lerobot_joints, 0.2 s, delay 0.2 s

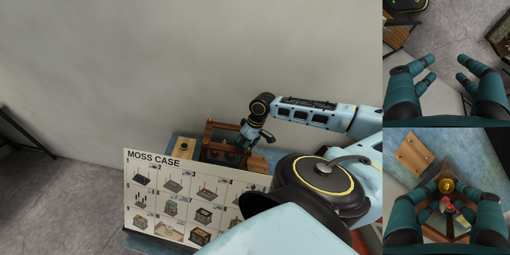R joints 78 116 -93 123 87 -75 -79, 275 -485 203, 0 0 -100, 5 100 0, 28, tips 18 -22 131, 19 22 131, -19 21 131, -19 -21 131. L joints 124 76 -123 103 -82 88 109, 444 393 297, 1 0 -100, 10 100 0, 36, tips 19 26 131, 19 -26 131, -19 -26 131, -19 26 131. Torso joints 794. Base. Head -39 44. Camera 116 -52 698, 56 -45 -70, -62 -78 0
{"right_j1.pos": 77.5, "right_j2.pos": 116.0, "right_j3.pos": -92.5, "right_j4.pos": 123.3, "right_j5.pos": 86.7, "right_j6.pos": -75.4, "right_j7.pos": -79.3, "right_grip.pos": 25, "right_thumb_x.pos": 18.2, "right_thumb_y.pos": -22.1, "right_thumb_z.pos": 131.3, "right_index_x.pos": 18.6, "right_index_y.pos": 22.2, "right_index_z.pos": 131.3, "right_middle_x.pos": -18.6, "right_middle_y.pos": 21.0, "right_middle_z.pos": 131.2, "right_ring_x.pos": -18.6, "right_ring_y.pos": -21.0, "right_ring_z.pos": 131.0, "left_j1.pos": 124.3, "left_j2.pos": 75.8, "left_j3.pos": -122.8, "left_j4.pos": 103.1, "left_j5.pos": -82.2, "left_j6.pos": 88.4, "left_j7.pos": 109.3, "left_grip.pos": 32, "left_thumb_x.pos": 18.8, "left_thumb_y.pos": 25.6, "left_thumb_z.pos": 131.2, "left_index_x.pos": 18.6, "left_index_y.pos": -26.2, "left_index_z.pos": 131.0, "left_middle_x.pos": -18.6, "left_middle_y.pos": -26.1, "left_middle_z.pos": 131.3, "left_ring_x.pos": -18.6, "left_ring_y.pos": 25.7, "left_ring_z.pos": 131.0, "t1.pos": 794.2, "forward.pos": 0.0, "left.pos": 0.0, "turn_left.pos": 0.0, "pan.pos": -38.7, "tilt.pos": 44.1}

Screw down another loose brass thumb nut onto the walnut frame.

{"right_j1.pos": 76.4, "right_j2.pos": 118.0, "right_j3.pos": -92.3, "right_j4.pos": 128.0, "right_j5.pos": 86.1, "right_j6.pos": -74.5, "right_j7.pos": -141.5, "right_grip.pos": 25, "right_thumb_x.pos": 18.2, "right_thumb_y.pos": -22.2, "right_thumb_z.pos": 131.3, "right_index_x.pos": 18.6, "right_index_y.pos": 22.3, "right_index_z.pos": 131.2, "right_middle_x.pos": -18.6, "right_middle_y.pos": 21.1, "right_middle_z.pos": 131.4, "right_ring_x.pos": -18.6, "right_ring_y.pos": -22.2, "right_ring_z.pos": 130.8, "left_j1.pos": 124.2, "left_j2.pos": 75.8, "left_j3.pos": -122.8, "left_j4.pos": 103.1, "left_j5.pos": -82.2, "left_j6.pos": 88.4, "left_j7.pos": 109.3, "left_grip.pos": 32, "left_thumb_x.pos": 18.8, "left_thumb_y.pos": 25.6, "left_thumb_z.pos": 131.1, "left_index_x.pos": 18.6, "left_index_y.pos": -25.8, "left_index_z.pos": 130.9, "left_middle_x.pos": -18.6, "left_middle_y.pos": -25.9, "left_middle_z.pos": 131.2, "left_ring_x.pos": -18.6, "left_ring_y.pos": 25.3, "left_ring_z.pos": 130.9, "t1.pos": 794.4, "forward.pos": -0.1, "left.pos": -0.1, "turn_left.pos": 0.0, "pan.pos": -38.6, "tilt.pos": 44.1}
